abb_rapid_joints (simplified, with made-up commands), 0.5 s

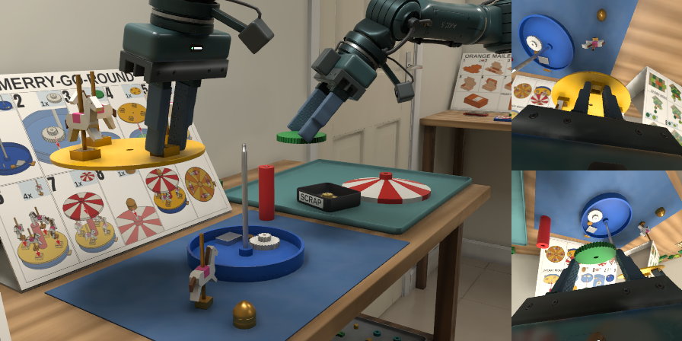R joints 78 47 -83 122 -119 59 -144, 466 -63 180, 45 45 -77, -70 72 1, 68. L joints 110 48 -110 111 88 -74 61, 479 200 199, 25 -1 -97, 2 100 0, 22. Torso joints 399. Base. Camera 56 610 293, 58 -79 -22, -81 -59 -1
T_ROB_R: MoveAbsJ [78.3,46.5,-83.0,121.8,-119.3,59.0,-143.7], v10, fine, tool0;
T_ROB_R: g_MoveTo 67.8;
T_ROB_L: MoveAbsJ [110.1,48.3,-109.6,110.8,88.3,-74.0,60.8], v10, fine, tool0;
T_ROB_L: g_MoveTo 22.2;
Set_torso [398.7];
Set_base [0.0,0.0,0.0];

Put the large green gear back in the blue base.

T_ROB_R: MoveAbsJ [81.5,29.2,-82.4,108.8,-119.5,63.1,-140.3], v200, fine, tool0;
T_ROB_R: g_MoveTo 57.8;
T_ROB_L: MoveAbsJ [110.2,48.3,-109.6,111.0,88.2,-73.9,60.9], v10, fine, tool0;
T_ROB_L: g_MoveTo 0.2;
Set_base [-0.2,-0.2,0.0];
